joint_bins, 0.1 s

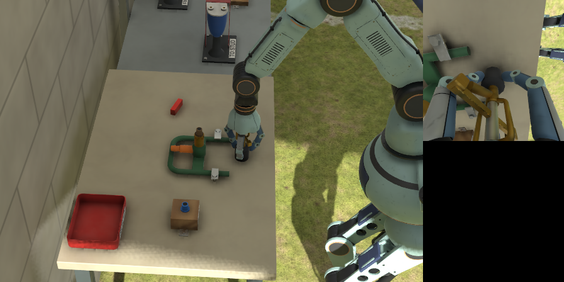R joints -4 26 116 0 30 -141, 417 36 883, 0 1 -100, -83 55 1, 37, tips 0 -27 146, 22 12 145, -23 12 145. Torso joints 277. Base. Camera 310 1494 2265, 10 -73 -68, -99 -15 1

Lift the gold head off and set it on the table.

128 128 128 128 128 128 76 128 126 128 130 129 128 126 129 128 128 128 128 128
